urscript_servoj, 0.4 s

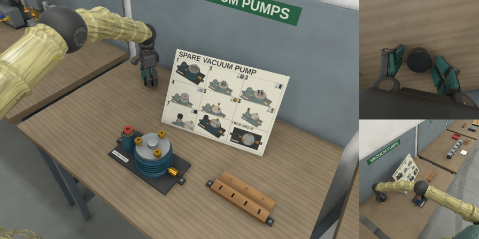R joints 108 -10 10 48 -8 -61 45, 985 -9 905, -1 0 -100, 48 87 -1, 74. Torso joints 678. Base. Camera 237 -739 1653, 58 42 -70, 60 -80 2
servoj([1.8771, -0.1737, 0.1771, 0.8298, -0.1378, -1.0576, 0.7931])
rq_move(86)
set_torso([0.678])
set_base([0.000, 0.000, 0.0000])

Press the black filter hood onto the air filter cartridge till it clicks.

rq_move(160)
set_base([0.000, 0.000, -0.0001])
